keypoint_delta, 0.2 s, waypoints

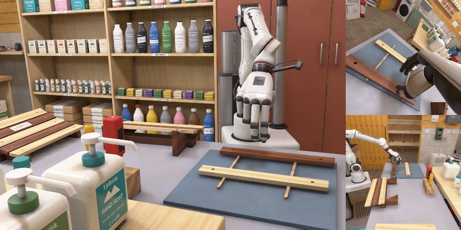R 270 376 1123, -2 100 0, -39 -1 -92, 51, tips 21 30 177, 34 103 178, 9 103 178, -14 57 94, -30 56 84. Base. Camera 483, -1 26 96, 100 4 0

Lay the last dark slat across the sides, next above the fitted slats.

R532523496504500496507502504t500500500r500500499l500500499 B500500500
